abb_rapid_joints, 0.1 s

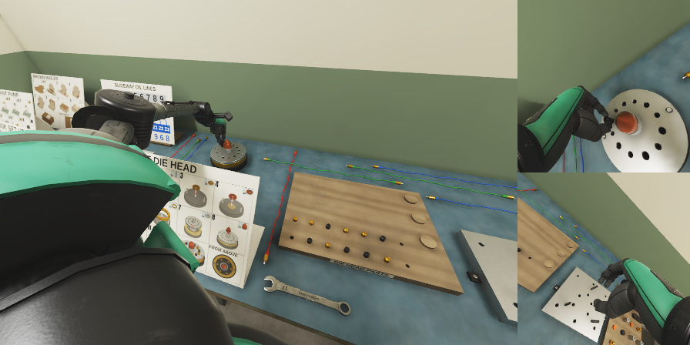R joints 70 47 -41 75 74 -81 -12, 602 -301 307, 1 0 -100, 87 50 1, 31, tips 15 23 124, 24 70 125, 6 70 125, -10 40 66, -21 39 60. L joints 85 69 -113 43 110 -32 0, 496 702 89, -1 1 -100, -87 -49 0, 2, tips 15 -34 124, 16 -58 126, 6 -45 63, -10 -43 56, -22 -42 51. Torso joints 372. Base. Head 43 40. Camera 72 58 558, 54 52 -66, 69 -73 -2
T_ROB_R: MoveAbsJ [70.4,47.2,-40.7,75.5,73.6,-80.7,-12.5], vmax, fine, tool0;
T_ROB_R: g_MoveTo 31.4;
T_ROB_R: Set_thumb [14.6,23.3,124.4];
T_ROB_R: Set_index [23.7,69.5,125.1];
T_ROB_R: Set_middle [5.9,69.9,124.9];
T_ROB_R: Set_ring [-9.9,40.4,65.7];
T_ROB_R: Set_little [-21.4,38.6,59.8];
T_ROB_L: MoveAbsJ [85.3,69.4,-113.0,43.1,109.8,-32.4,-0.1], vmax, fine, tool0;
T_ROB_L: g_MoveTo 2.4;
T_ROB_L: Set_thumb [15.2,-34.2,123.8];
T_ROB_L: Set_index [16.0,-57.9,125.7];
T_ROB_L: Set_middle [6.5,-45.2,62.7];
T_ROB_L: Set_ring [-10.3,-42.9,55.6];
T_ROB_L: Set_little [-22.2,-41.5,50.6];
Set_torso [371.9];
Set_base [0.0,0.0,0.0];
Set_head [43.4,40.4];

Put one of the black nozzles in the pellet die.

T_ROB_R: Set_thumb [14.5,23.4,123.7];
T_ROB_R: Set_ring [-10.0,40.4,65.7];
T_ROB_R: Set_little [-21.1,38.6,59.9];
T_ROB_L: MoveAbsJ [83.0,68.5,-111.9,41.5,111.9,-31.2,-1.8], vmax, fine, tool0;
T_ROB_L: g_MoveTo 0.2;
T_ROB_L: Set_thumb [16.2,-45.0,120.3];
T_ROB_L: Set_index [17.8,-46.5,121.9];
T_ROB_L: Set_middle [6.4,-44.6,62.9];
T_ROB_L: Set_ring [-10.1,-42.3,55.9];
T_ROB_L: Set_little [-21.8,-41.5,50.5];
